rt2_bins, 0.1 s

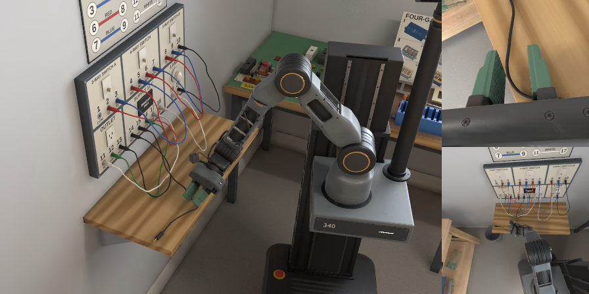R 185 -472 53, 71 -47 -53, -56 -83 -1, 28. Base. Camera 1388 -236 1213, -78 -10 -62, -15 99 3

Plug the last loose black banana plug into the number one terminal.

0 128 128 129 128 128 128 171 128 128 128
